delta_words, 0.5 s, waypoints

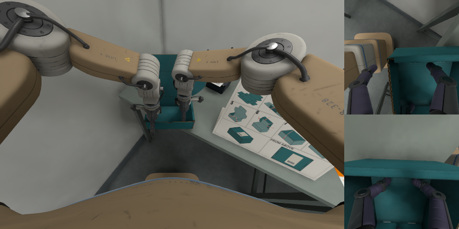R 57 509 348, 4 100 2, 0 2 -100, 46, tips 0 -32 146, 0 31 146. L -88 495 286, -6 100 0, -1 0 100, 112, tips 0 65 147, 0 -64 147. Base. Head 0 55. Camera 529, 0 82 57, 100 0 0

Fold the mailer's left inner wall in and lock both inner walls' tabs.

R right 25 up 20 away 2 tipnear 1 tipright 3 open 5t500506498i500502500 L left 16 up 5 cw 1 tipleft 1 close 2t500497500i500500500 B500500500
